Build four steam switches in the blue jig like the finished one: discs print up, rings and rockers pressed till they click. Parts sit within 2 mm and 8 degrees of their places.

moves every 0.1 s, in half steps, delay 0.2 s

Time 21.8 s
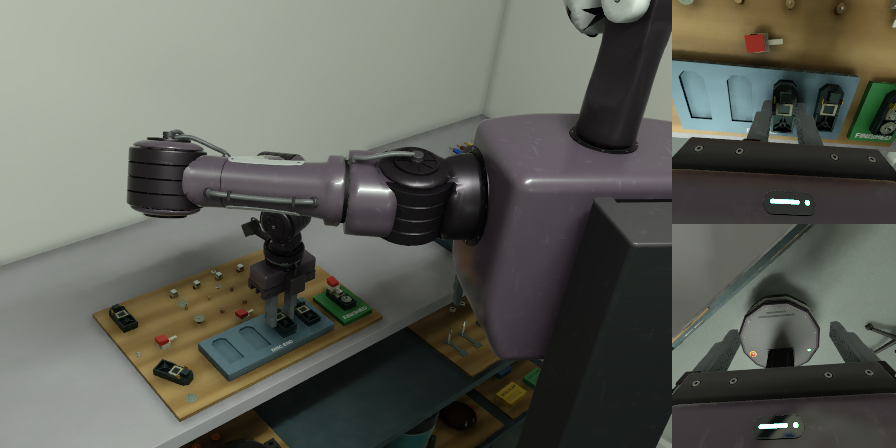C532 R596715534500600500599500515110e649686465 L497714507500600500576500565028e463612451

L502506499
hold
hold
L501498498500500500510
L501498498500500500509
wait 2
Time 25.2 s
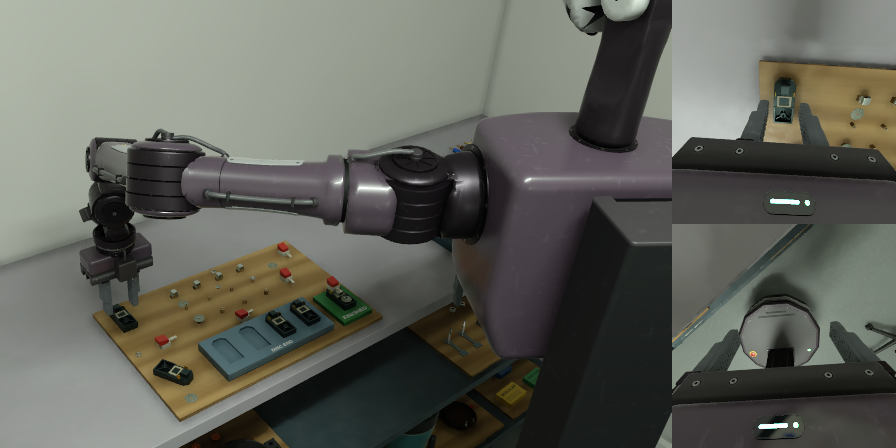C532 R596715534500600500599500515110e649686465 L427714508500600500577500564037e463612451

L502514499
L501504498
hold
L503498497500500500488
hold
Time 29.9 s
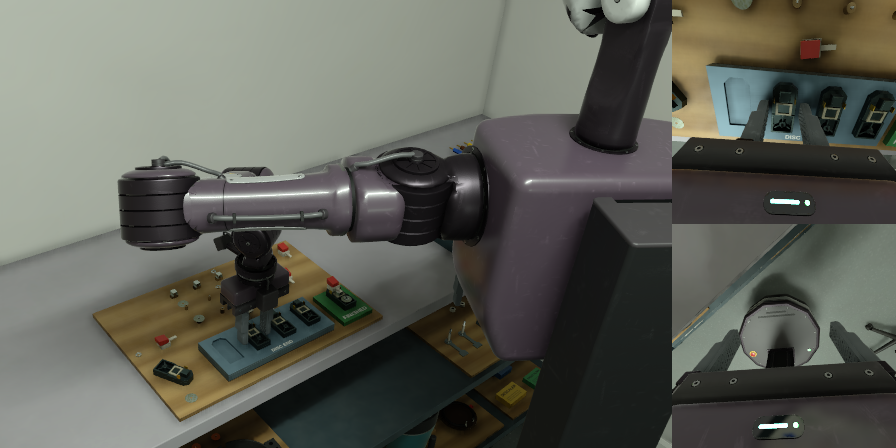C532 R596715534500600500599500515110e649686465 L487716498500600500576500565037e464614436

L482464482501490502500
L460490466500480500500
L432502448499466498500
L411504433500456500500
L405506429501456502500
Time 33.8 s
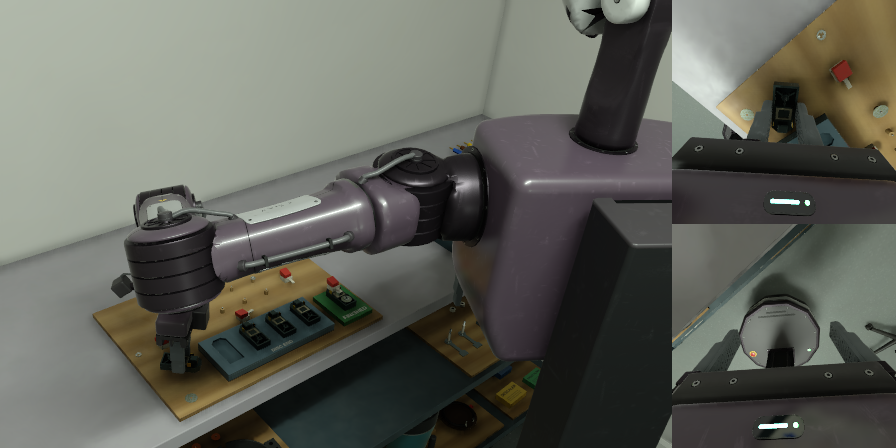C532 R596715534500600500599500515110e649687465 L460713478500600500486500599028e473616411

L528498517500396500500e489490518
L528498517500396500500
L530498516500398500500
L530498516500398500500
L528498517500396500500e492508515
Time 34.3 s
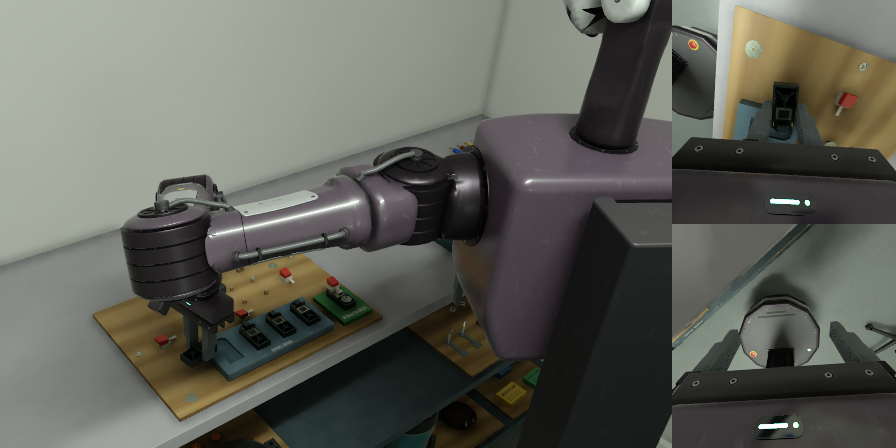C532 R596715534500600500599500515110e649686465 L467712483500600500410500545028e470614416

L528498517502396499500e492500521
L526500517502402499500
L525504513500410500500
L520504511500432500500
L514502506500456500500
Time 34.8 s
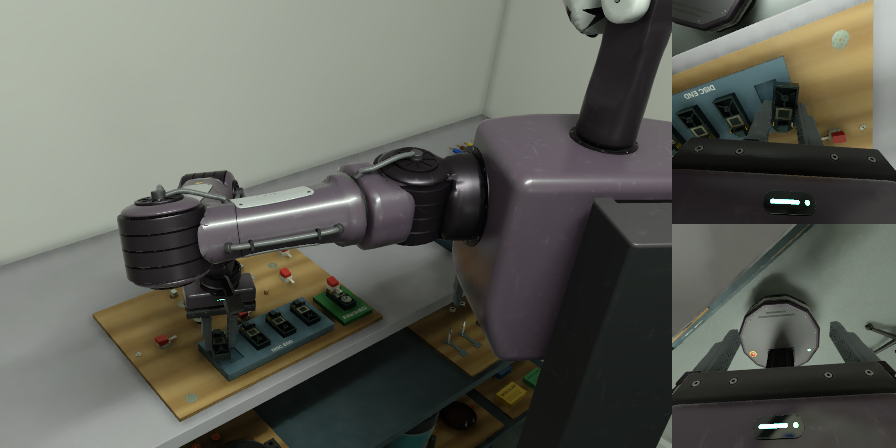C532 R596715534500600500599500515110e649686465 L474713488500600500411500455028e468614421

L507498502500474500500
L504498499500488500500
hold
L502498499500498500500
L502498499
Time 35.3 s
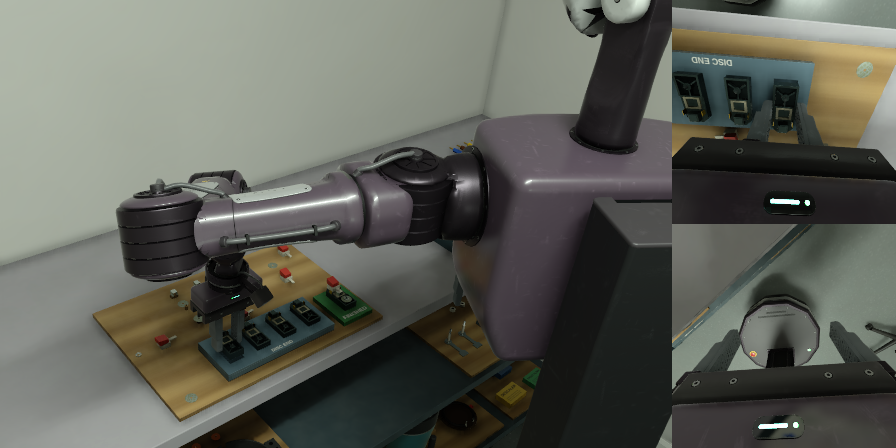C532 R596715534500600500599500515110e649686465 L476713489500600500424500435028e467614423

hold
hold
L503506497
L503512497
L501510498
L501506498
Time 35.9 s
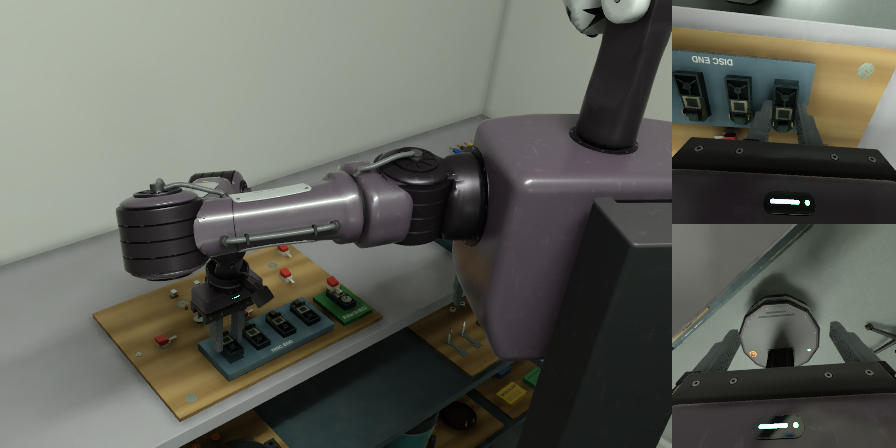C532 R596715534500600500599500515110e649686465 L476714489500600500424500435028e467614423

hold
hold
L504500499500500500510
L504500499501500502509
hold
hold
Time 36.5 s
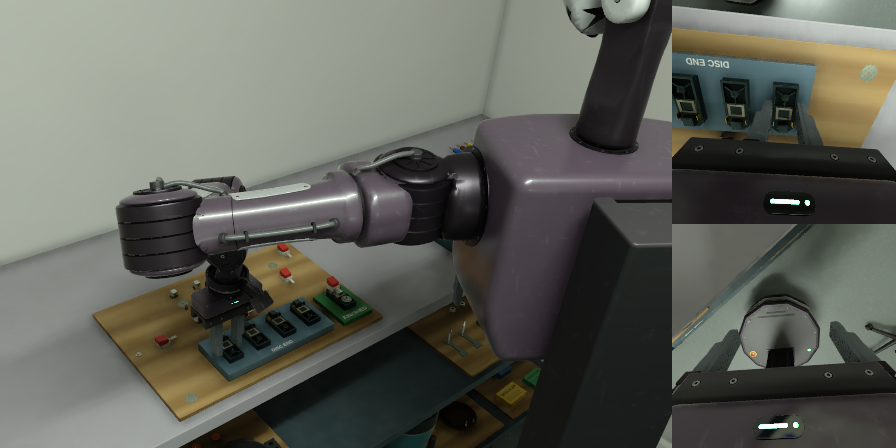C532 R596715534500600500599500515110e649686465 L476716489500600500424500435028e467614424

hold
hold
hold
hold
L501470498
L501448502500502500480
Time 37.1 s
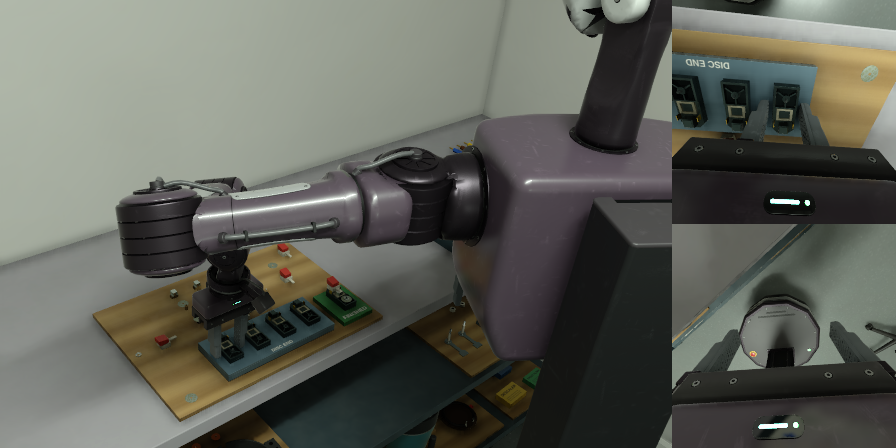C532 R596715534500600500599500515110e649686465 L476715489499600500424499435037e467614424

L498462521500518500500
L493490544500538500500
L487502573500560500500
L483504595500578500500
L483502603500584500500
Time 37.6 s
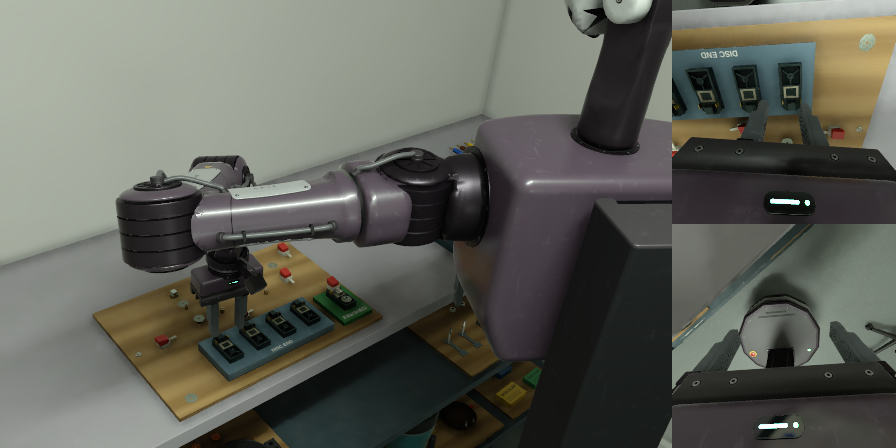C532 R596715534500600500599500515110e649686465 L474709499500600500409500458028e465613431

L483502603500584500500
L482504600501586502500e499492607
L482506600501586502500e509490606
L482510598501582502500e518490605
L483512589500576500500
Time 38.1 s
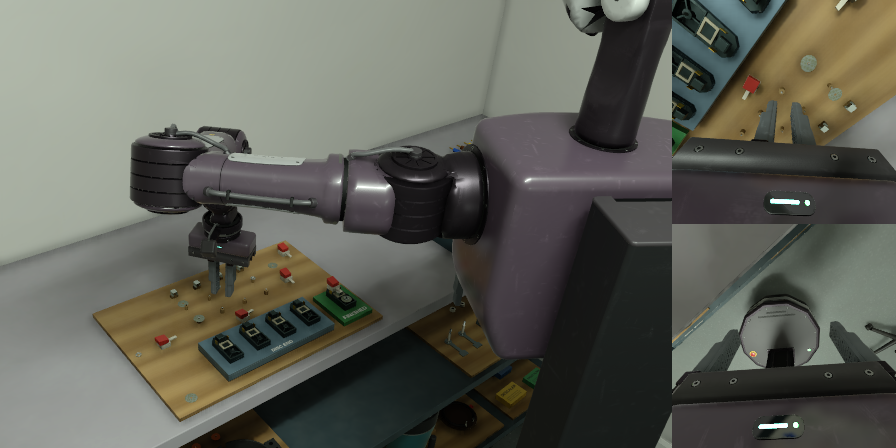C532 R596715534500600500599500515110e649686465 L469711527500600500407500537017e463612460

L489508566500558500500
L494506542502536501500
L498502520502520501500
L500500506500510500500
hold
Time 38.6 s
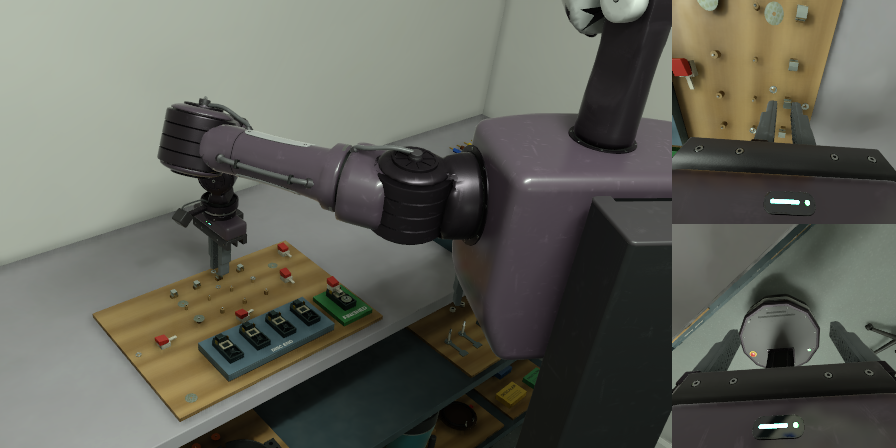C532 R596715534500600500599500515110e649687465 L465714544500600500434500575017e468611477

hold
L502498499
hold
L501500498
L501508498
L499516496501498502500
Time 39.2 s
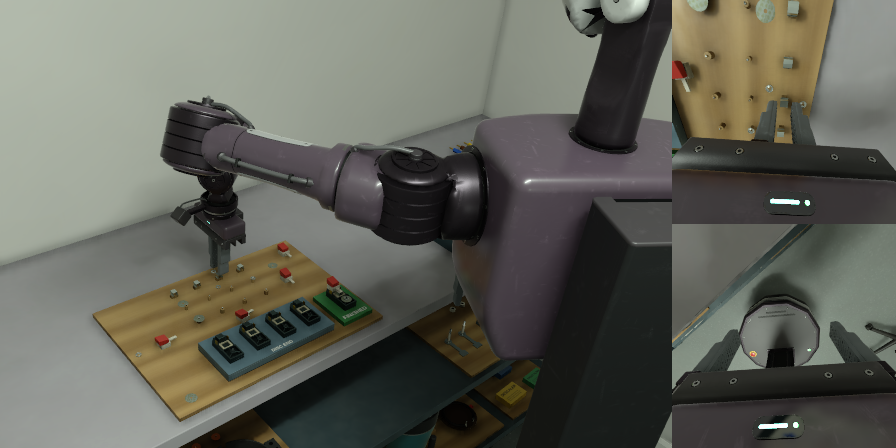C532 R596715534500600500599500515110e649687465 L465715544500600500435500576017e468611478

L501512498
L502504499
L502500499
hold
hold
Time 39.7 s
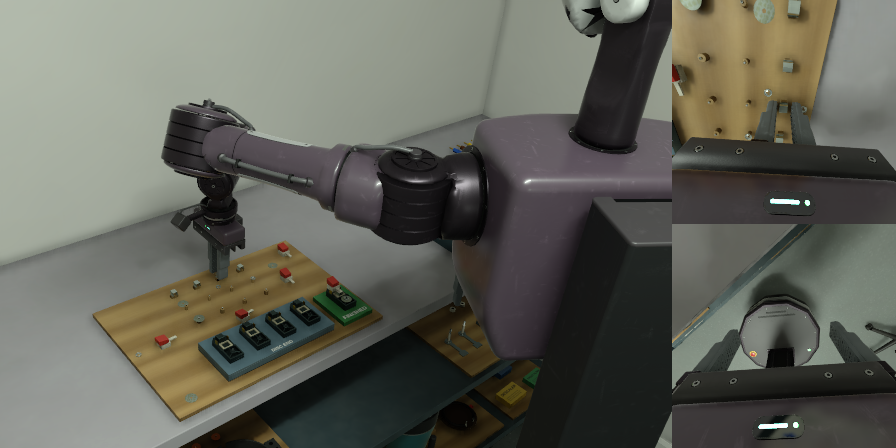C532 R596715534500600500599500515110e649687465 L465717544499600500434500576017e469613478

L503498497500500500492
hold
hold
L502496499
hold
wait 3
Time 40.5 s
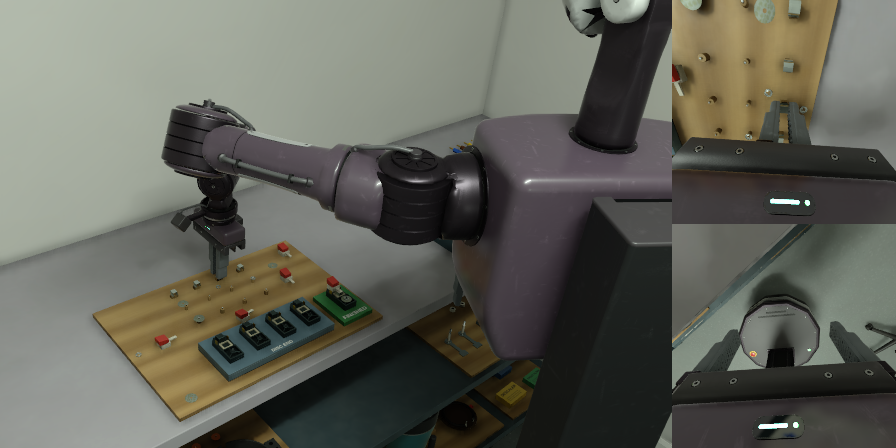C532 R596715534500600500599500515110e649687465 L465717544500600500434500576009e469613478

L501478498
L505460496
L524466484502500501500
L547482469506500505500
L573488451508500506500
L592484438511500509500
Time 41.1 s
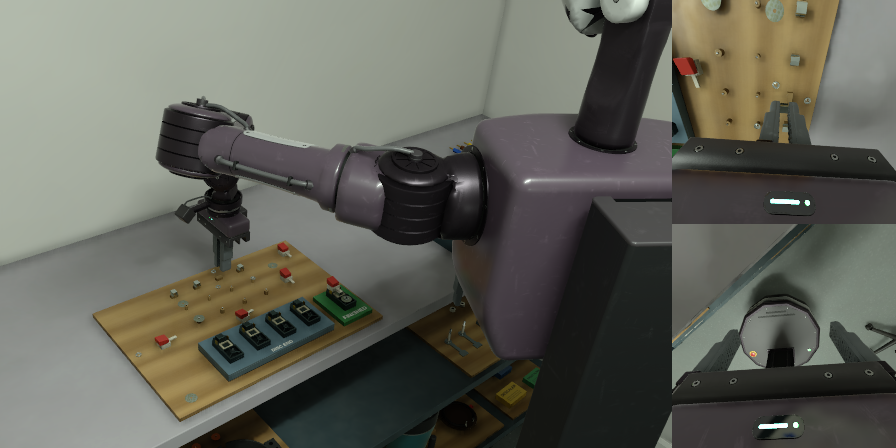C532 R596715534500600500599500515110e649687465 L470711541498600502435497576009e466611472

L601484434511500509500e489498457
L605486434509500510500e495498476
L602492437509502508500e498500492
L593498440509502508500
L570502454508500506500
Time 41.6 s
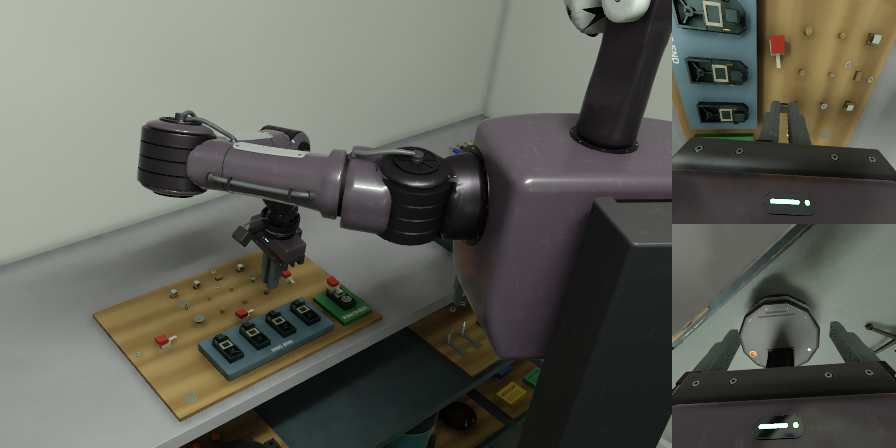C532 R596715534500600500599500515110e649686465 L496708524489599512436484575009e464611462

L549506468505500503500
L526508484
L508508493
L501506498
hold
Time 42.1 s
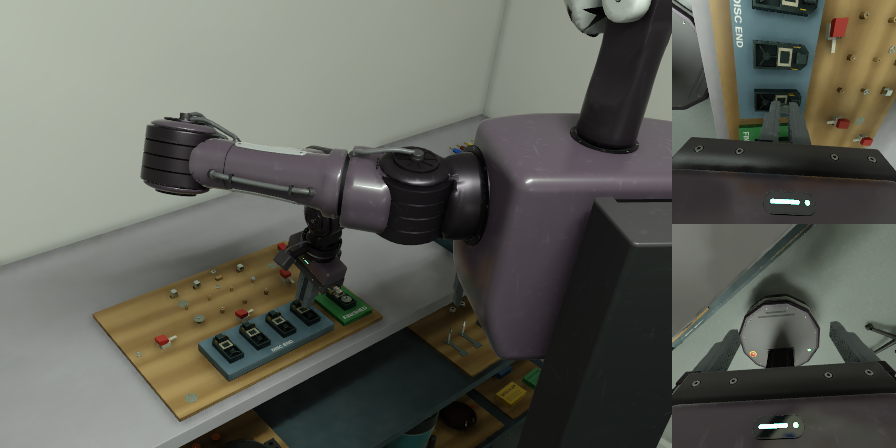C532 R596715534500600500599500515110e649686465 L507710517486598516436479574009e464612464

hold
hold
L502502499
L501506498
L501506498
L501504498
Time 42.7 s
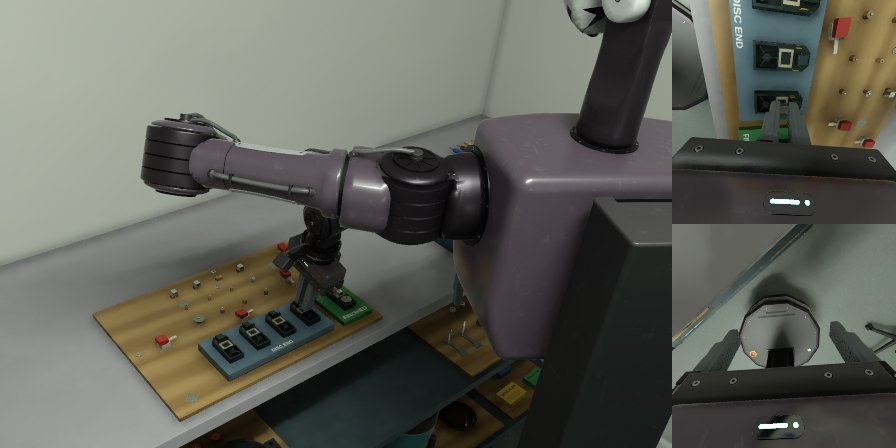C532 R596715534500600500599500515110e649686465 L507711517486598516436479574009e464612465

L503504497
L503502497501500502500
L504502499
hold
hold
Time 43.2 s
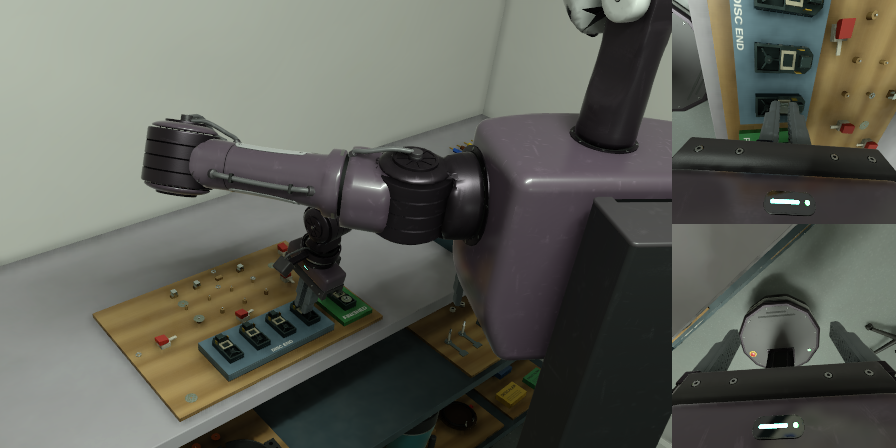C532 R596715534500600500599500515110e649686465 L508712517486598516436479574009e464613465

L501498498
hold
hold
L502498499500500500504
hold
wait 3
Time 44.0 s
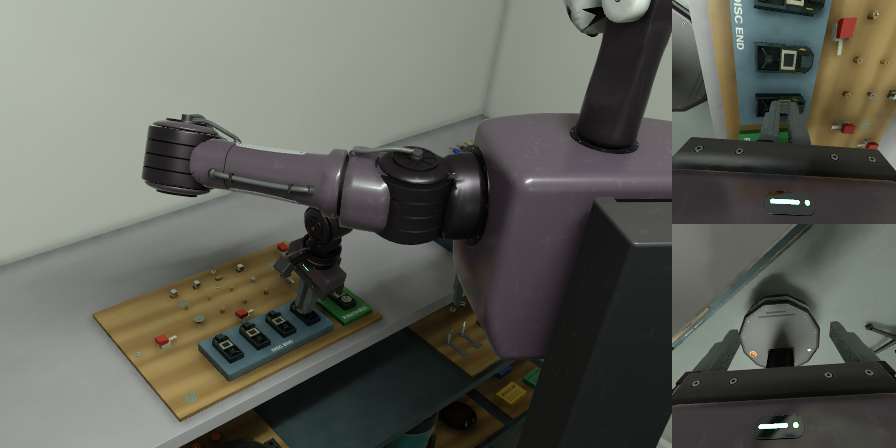C532 R596715534500600500599500515110e649686465 L508713517486598516436479574009e464613465

hold
L503496497
L503488497
L501478498
hold
L502494499
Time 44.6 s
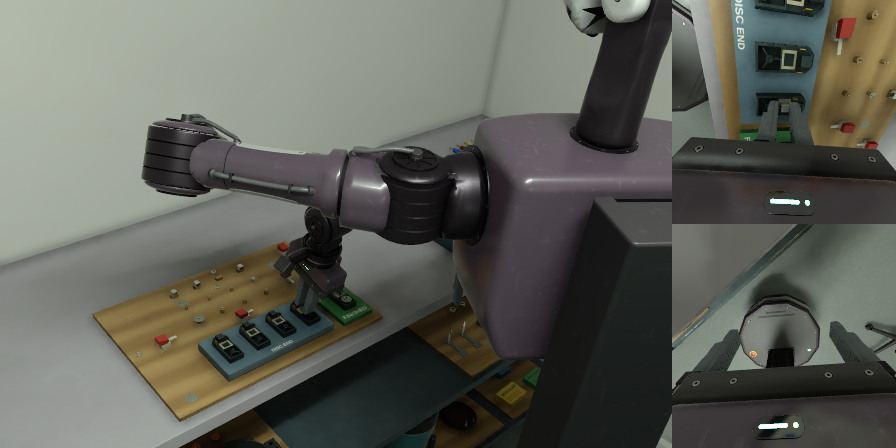C532 R596715534500600500599500515110e649686465 L508710517486598516436479574013e464612465

hold
hold
hold
L501498498
L492496509499500498504
L477494526497500497500
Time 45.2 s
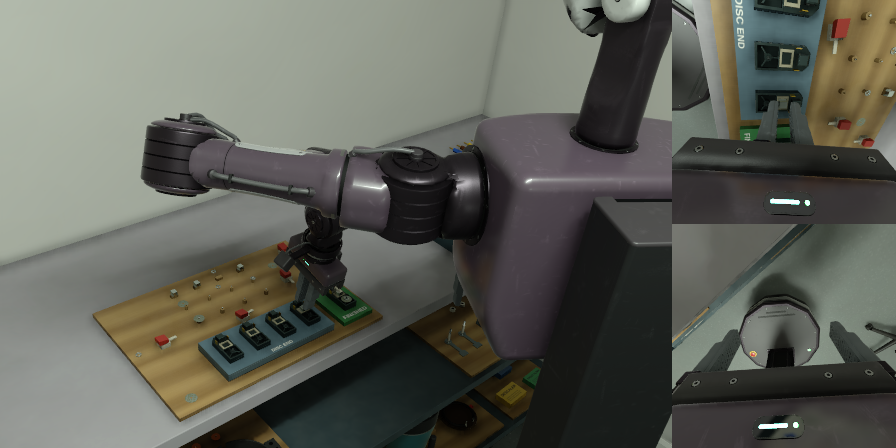C532 R596715534500600500599500515110e649686465 L508710517486598516436479574013e464612464

L456494549494500495500
L437498569491500492500
L428502580489500491500e511490536
L425504583489500491500e514492552
L425508582491500492500e521496561
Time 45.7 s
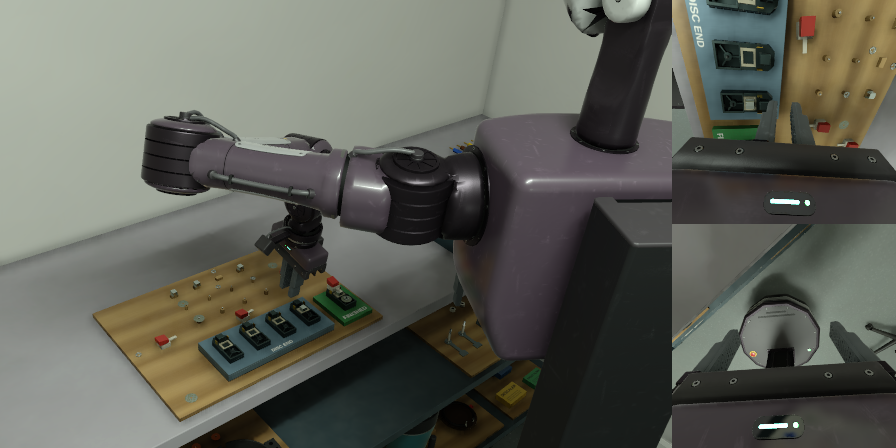C532 R596715534500600500599500515110e649686465 L496709529491599510435487575017e465611468

L429516576491500492500
L440516564492500494500
L459512544494500495500
L476506524
L488502510500500500500
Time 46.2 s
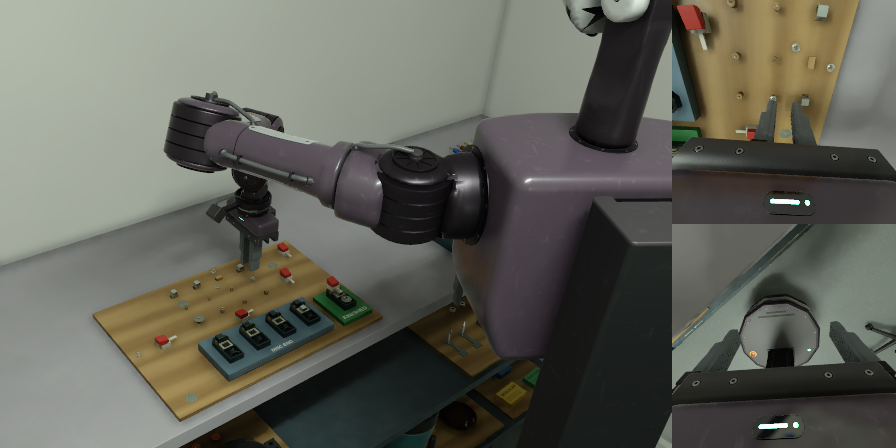C532 R596715534500600500599500515110e649686465 L476714550500600500435500576017e471611484

L494500502
L500498500
L502498499
hold
hold
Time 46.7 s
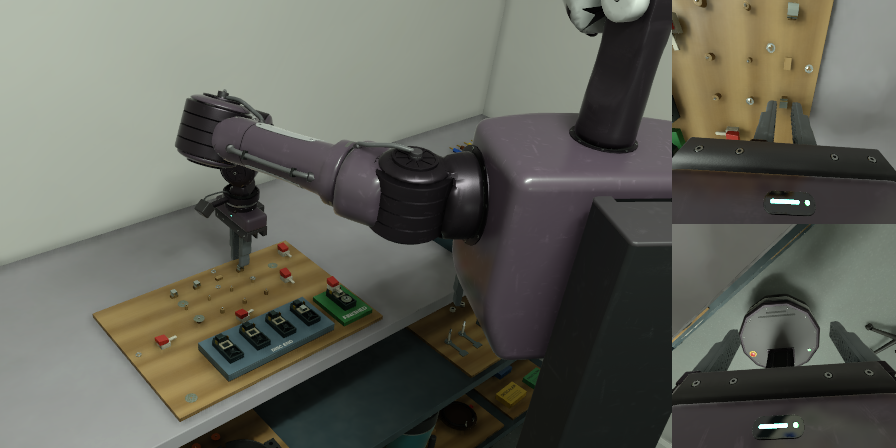C532 R596715534500600500599500515110e649686465 L474714552500600500435500576017e472612485

L503508497
L503518495500498500500
L501514496
L502504499
hold
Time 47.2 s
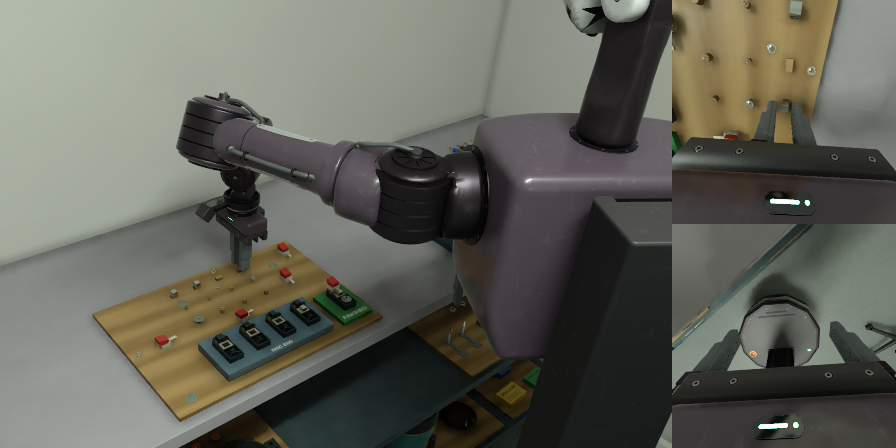C532 R596715534500600500599500515110e649686465 L474717552500600500435500576017e472613486

hold
L501498498500500500491
hold
hold
hold
hold
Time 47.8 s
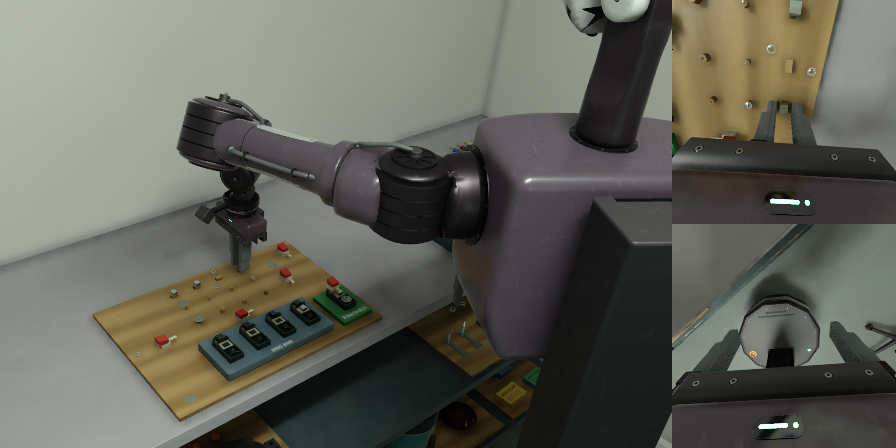C532 R596715534500600500599500515110e649686465 L474717552500600500435500576013e472613486

hold
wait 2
L504478499
L505460494
L513464475503500503500
L525480453506500505500
